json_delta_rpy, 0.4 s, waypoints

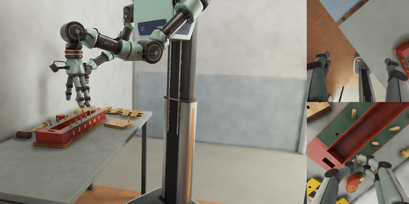R 301 -491 879, 12 5 -99, 99 0 12, 0, tips 0 -6 144, 12 9 146, -12 1 144. L 600 154 1055, 0 0 -100, 0 -100 0, 126, tips 0 75 145, 12 -74 147, -12 -74 147. Base. Camera 923 969 1222, -63 -75 -20, -77 64 2

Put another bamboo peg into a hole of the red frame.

{"right": {"position": {"x": -0.6, "y": 0.1, "z": 0.0}, "rotation": {"roll": 0.0, "pitch": 0.1, "yaw": 0.0}, "grip": 0.02, "thumb": {"thumb_x": 0.0, "thumb_y": -5.0, "thumb_z": 0.4}, "index": {"index_x": 0.0, "index_y": 4.7, "index_z": 0.0}, "middle": {"middle_x": 0.0, "middle_y": 4.9, "middle_z": 0.5}}, "left": {"position": {"x": 0.2, "y": -0.3, "z": 0.1}, "rotation": {"roll": 0.0, "pitch": 0.1, "yaw": 0.0}}, "base": {"forward": 0.2, "left": 0.0, "turn_left": 0.0}}
